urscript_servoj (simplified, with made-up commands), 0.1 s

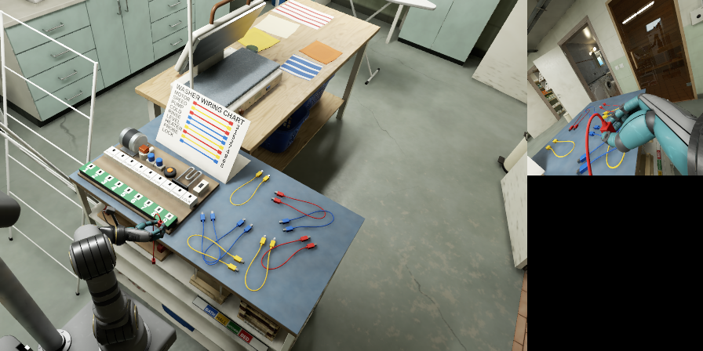R joints -48 5 15 137 108 -87 40, 367 133 1085, 95 -3 -32, -3 -100 2, 12, tips 14 27 104, 18 51 105, 3 51 105. Torso joints 574. Base. Camera -129 -443 2156, 62 29 -73, 53 -84 12
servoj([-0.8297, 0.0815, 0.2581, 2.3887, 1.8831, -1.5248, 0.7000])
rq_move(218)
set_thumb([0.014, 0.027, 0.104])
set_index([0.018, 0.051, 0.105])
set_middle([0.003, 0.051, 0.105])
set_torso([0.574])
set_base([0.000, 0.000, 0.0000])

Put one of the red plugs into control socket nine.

servoj([-0.7955, 0.2772, 0.2176, 2.2876, 1.7887, -1.4794, 0.7782])
rq_move(255)
set_thumb([0.016, 0.042, 0.098])
set_index([0.017, 0.041, 0.101])
set_middle([0.003, 0.045, 0.103])
set_base([0.000, 0.000, -0.0001])
